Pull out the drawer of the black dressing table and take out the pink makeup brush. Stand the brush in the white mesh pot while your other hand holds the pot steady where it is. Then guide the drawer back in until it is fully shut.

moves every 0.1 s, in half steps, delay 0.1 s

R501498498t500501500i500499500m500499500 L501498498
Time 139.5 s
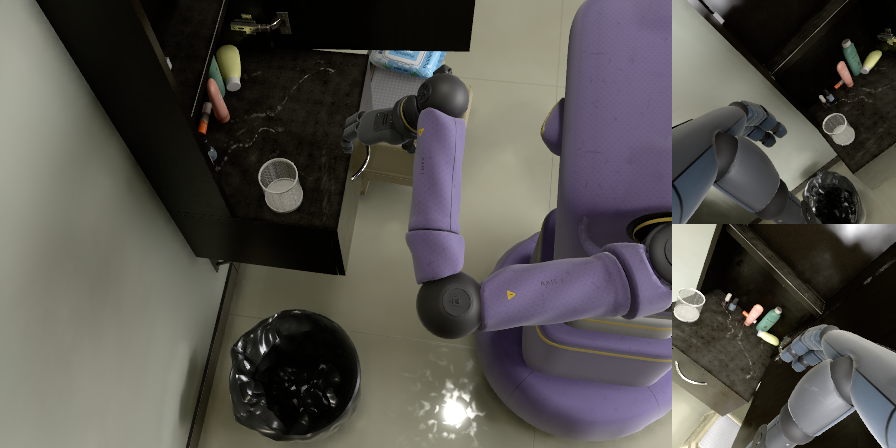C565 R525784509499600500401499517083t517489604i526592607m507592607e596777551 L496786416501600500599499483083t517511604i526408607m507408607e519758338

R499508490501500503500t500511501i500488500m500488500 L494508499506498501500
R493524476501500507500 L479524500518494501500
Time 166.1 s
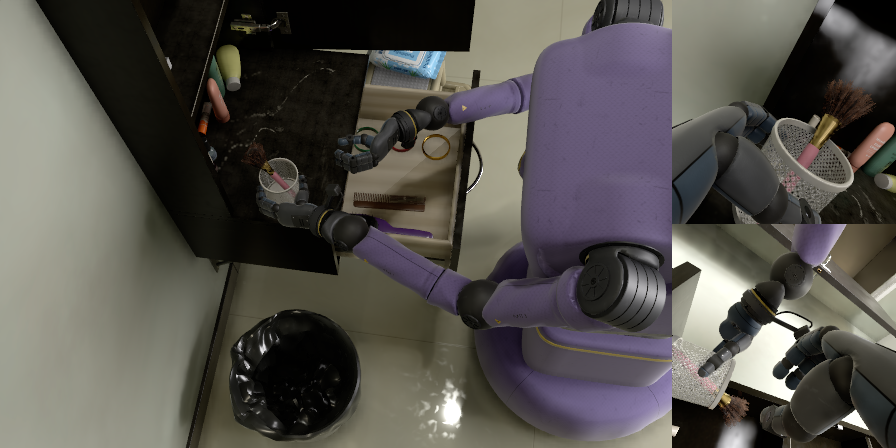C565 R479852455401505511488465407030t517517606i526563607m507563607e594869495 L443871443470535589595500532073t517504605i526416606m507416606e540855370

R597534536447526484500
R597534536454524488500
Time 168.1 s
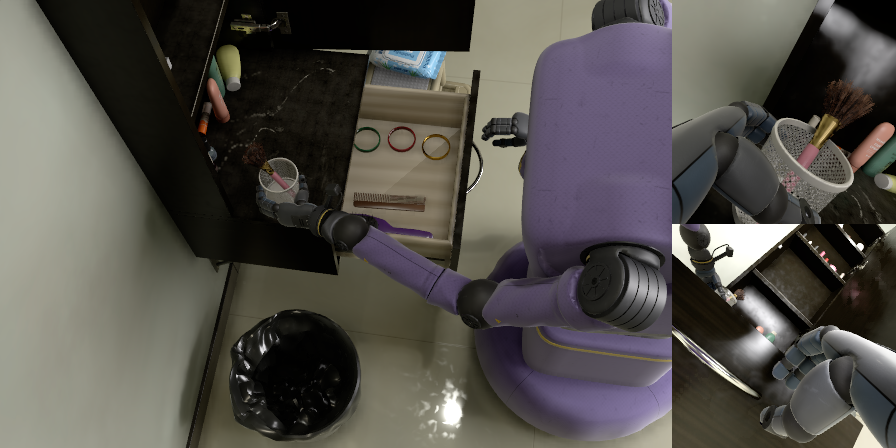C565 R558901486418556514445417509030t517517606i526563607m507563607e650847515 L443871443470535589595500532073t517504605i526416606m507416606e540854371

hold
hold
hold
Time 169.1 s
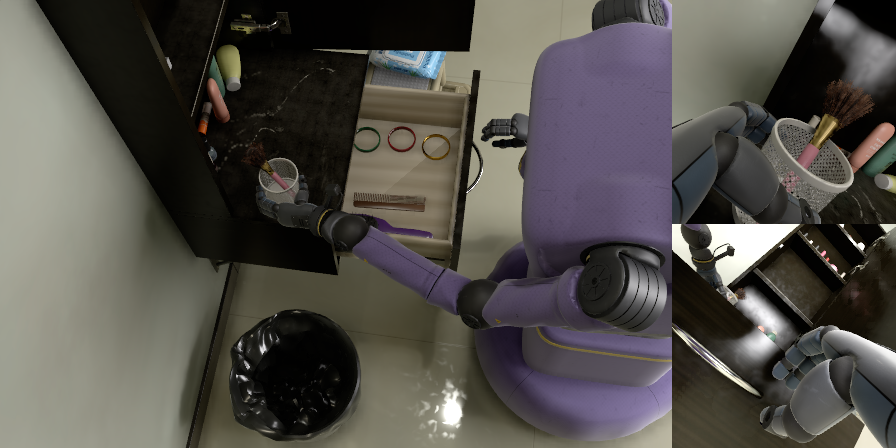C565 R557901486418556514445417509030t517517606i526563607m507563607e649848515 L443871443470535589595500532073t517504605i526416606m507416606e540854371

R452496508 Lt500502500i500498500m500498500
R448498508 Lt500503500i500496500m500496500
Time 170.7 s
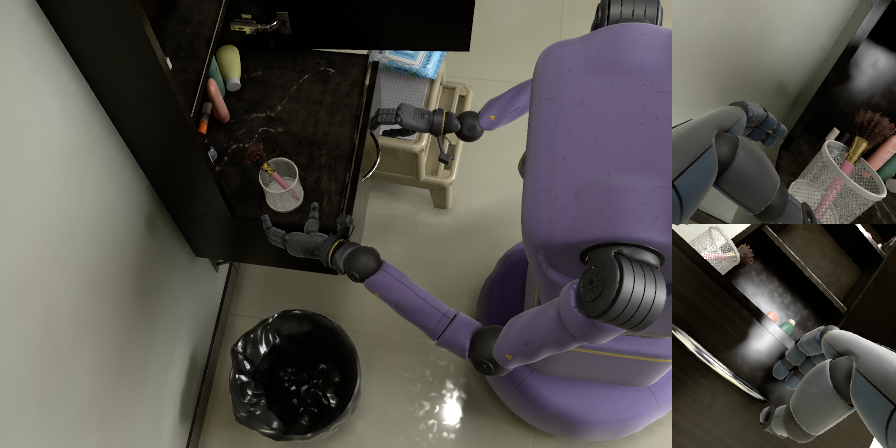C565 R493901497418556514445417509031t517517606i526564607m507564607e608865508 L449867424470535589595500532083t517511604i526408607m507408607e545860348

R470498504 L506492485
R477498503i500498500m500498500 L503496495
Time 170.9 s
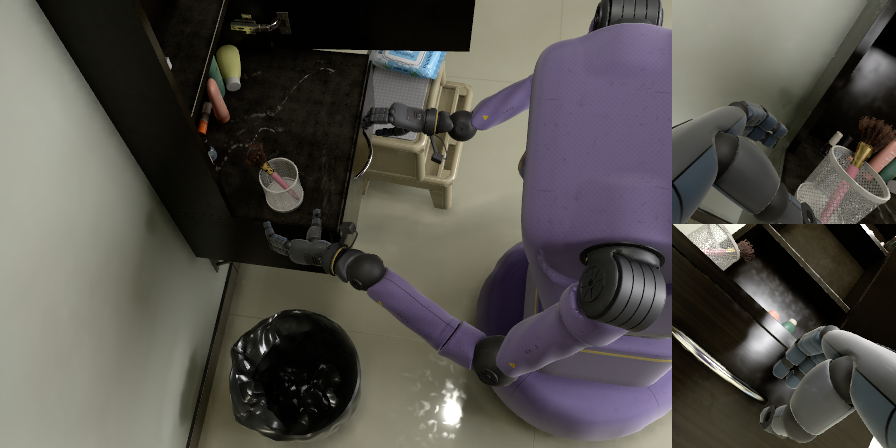C565 R489900497418556514445417509033t517517606i526566607m507566607e604866508 L451866420470535589595500532083t517511604i526408607m507408607e546860345

R483498502
R490502501i500502501m500502501
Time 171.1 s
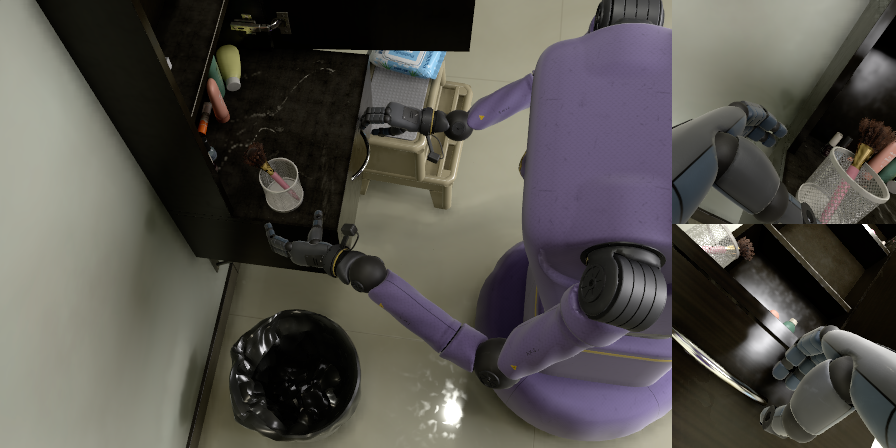C565 R488900498418555514446417509029t517517606i526562606m507562606e603866508 L451865419470535589595500531083t517511604i526408607m507408607e546860344

R512500500i500505501
R534496496m500506501 L502496501
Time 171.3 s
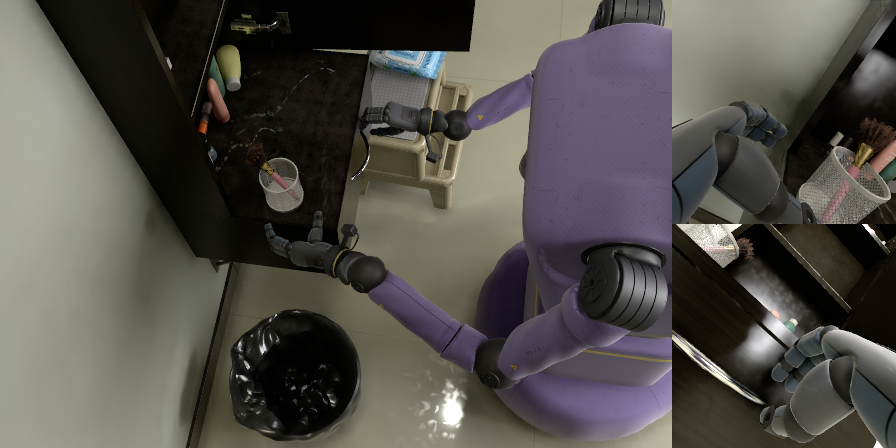C565 R487900497418555514446417509026t517517606i526559606m507559606e602866508 L451866419470535589595500532083t517511604i526408607m507408607e546860344

R562490491m500502500
R580486487i500500499
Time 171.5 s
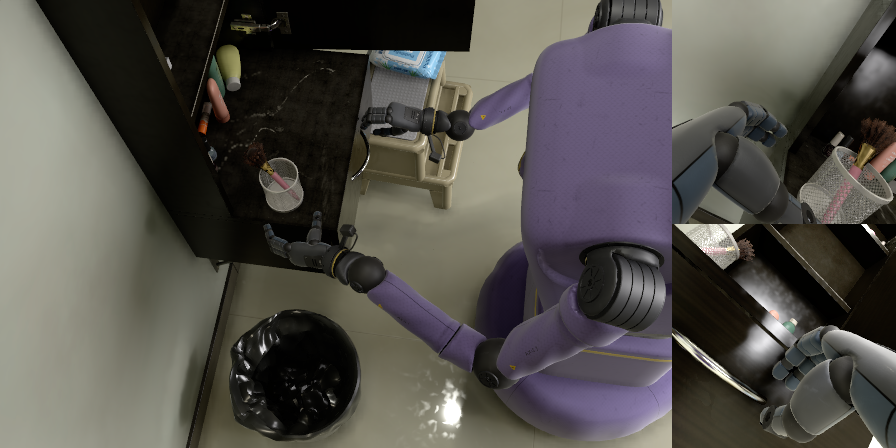C565 R492900497418556514445417509031t517517606i526564607m507564607e609865509 L451866419470535589595500532083t517511604i526408607m507408607e546860344

R586486486i500499500m500499500 L503496499
R578486486e567488503 L501498498
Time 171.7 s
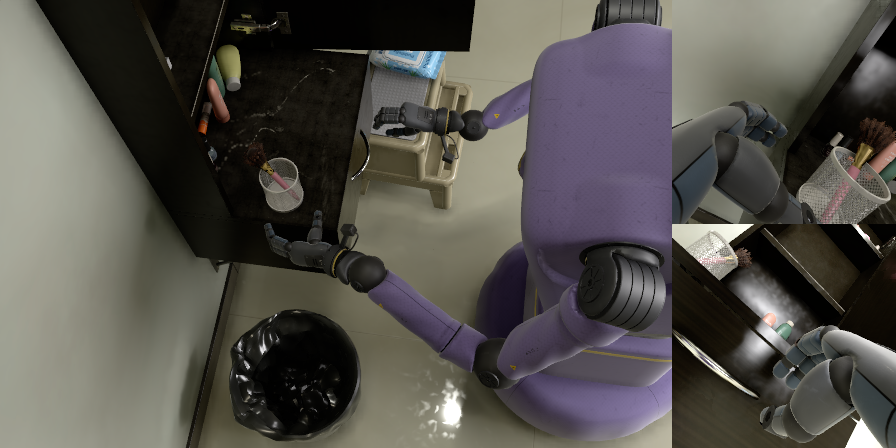C565 R499899496418556514445417509031t517517606i526564607m507564607e613865509 L451866419470535589595500532083t517511604i526408607m507408607e546860344

R563488489
R543490492
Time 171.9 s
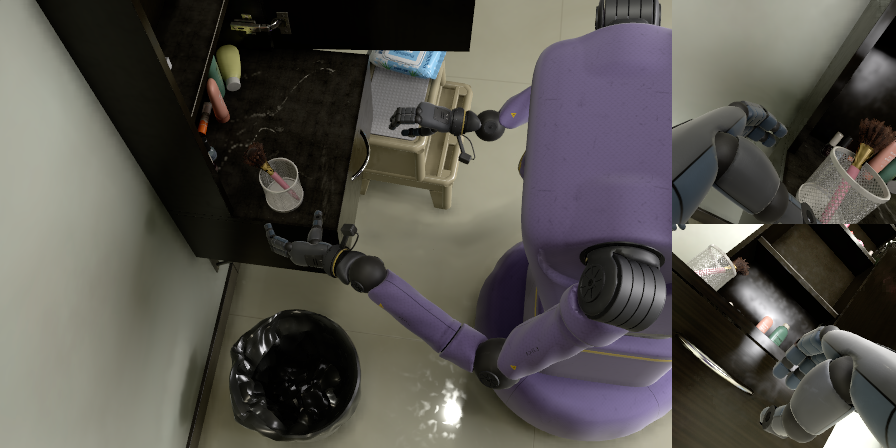C565 R509897494418556513445417509030t517517606i526563607m507563607e624863510 L451866419471535589595500532083t517511604i526408607m507408607e546860344

R522494498
hold
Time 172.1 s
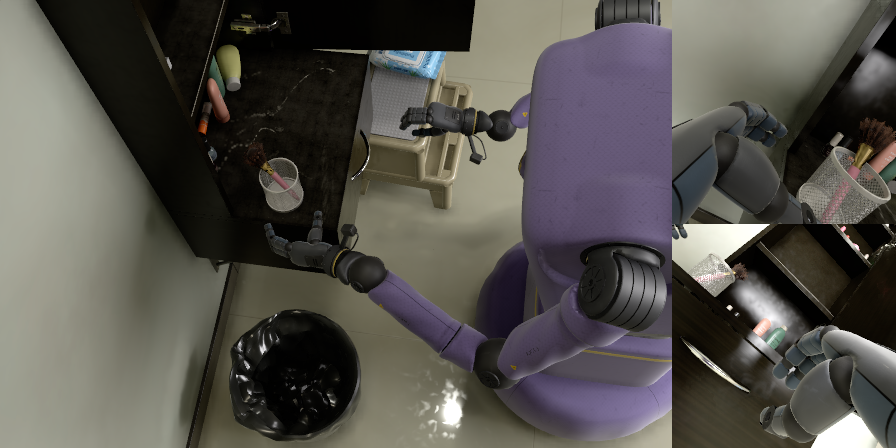C565 R513897493418556513445417509030t517517606i526563607m507563607e626862511 L451866419471535589595500532083t517511604i526408607m507408607e546860344

R501498498
hold
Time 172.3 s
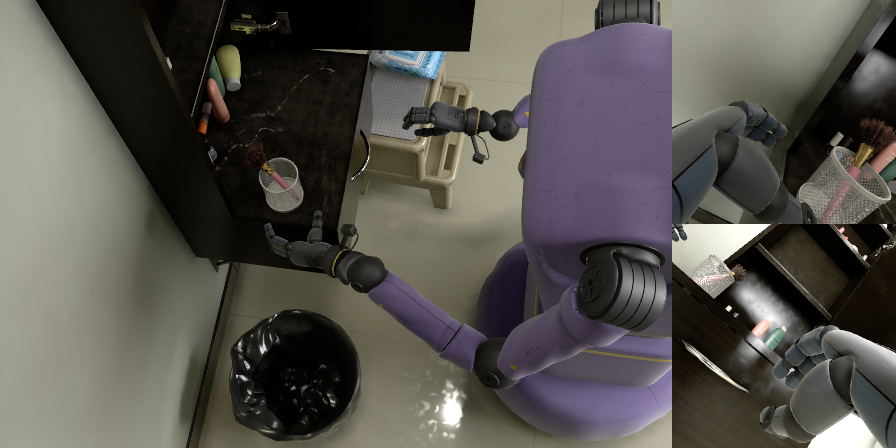C565 R513897494418556513445417509030t517517606i526563607m507563607e626862511 L451866419471535589595500532083t517511604i526408607m507408607e546860344

hold
hold
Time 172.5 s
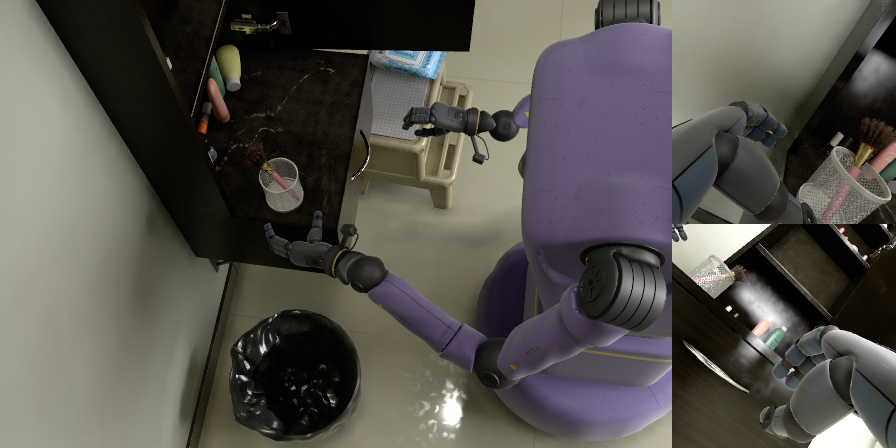C565 R513897493418556513445417509030t517517606i526563607m507563607e626862511 L451866419471535589595500532083t517511604i526408607m507408607e546860344

hold
hold
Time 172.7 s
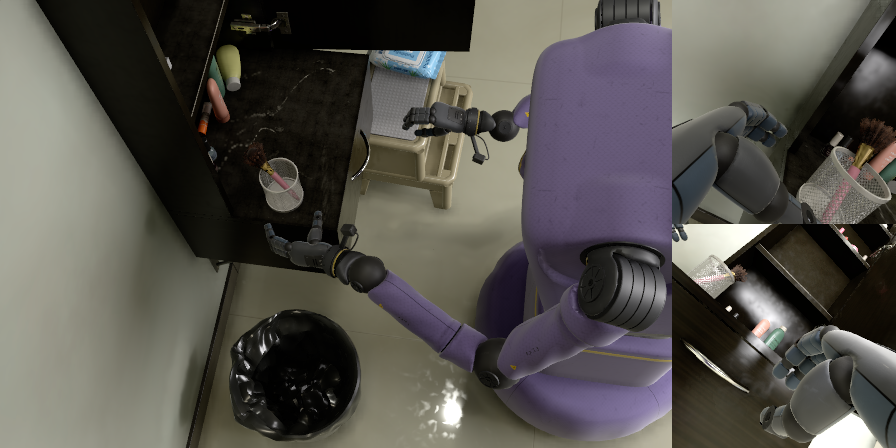C565 R513897493418556513445417509030t517517606i526563607m507563607e626862511 L451866419470535589595500532083t517511604i526408607m507408607e546860344

hold
hold
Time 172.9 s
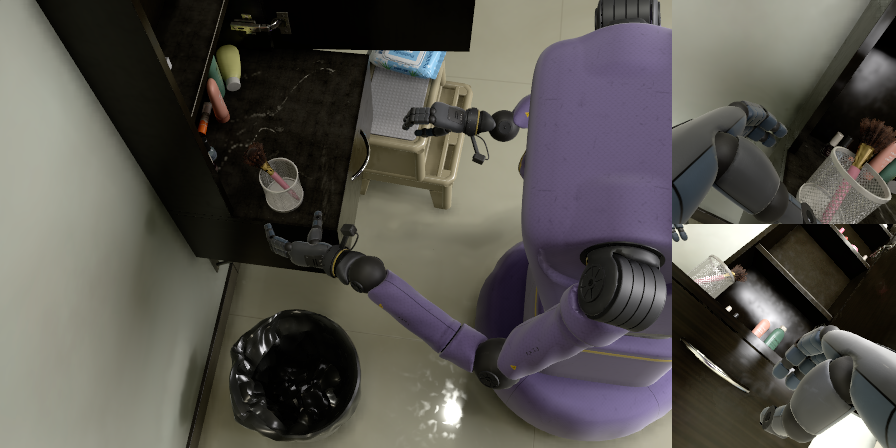C565 R513897493418556513445417509030t517517606i526563607m507563607e626862511 L451866419470535589595500532083t517511604i526408607m507408607e546860344

hold
hold
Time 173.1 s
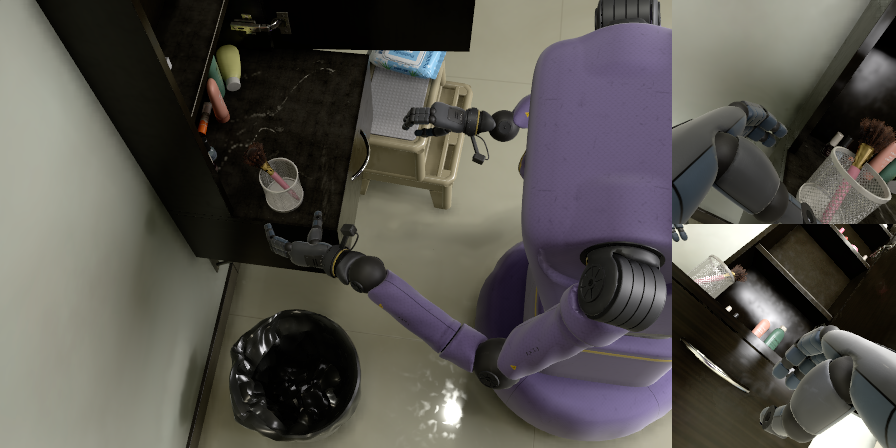C565 R513897493418556513445417509030t517517606i526563607m507563607e626862511 L451866419470535589595500532083t517511604i526408607m507408607e546860344

done
